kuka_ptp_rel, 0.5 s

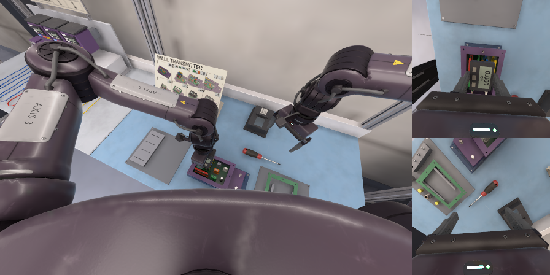R joints 135 62 -139 126 -73 11 -154, 385 -290 233, 0 0 -100, 87 50 0, 110. L joints 94 13 -111 115 -70 -4 76, 331 9 134, 0 1 -100, 91 -41 -1, 51. Torso joints 865. Base. Head 0 60. Camera 122 -4 693, 49 0 -87, 0 -100 0

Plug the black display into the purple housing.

R: PTP_REL {A1 -0.66, A2 0.12, A3 -0.39, A4 -0.13, A5 0.63, A6 -0.75, A7 -0.21}
L: PTP_REL {A1 -2.61, A2 -1.26, A3 -1.32, A4 -2.52, A5 1.05, A6 -2.20, A7 -1.26}
L: GRIP(41.2)
SET_torso({t1 5.1})
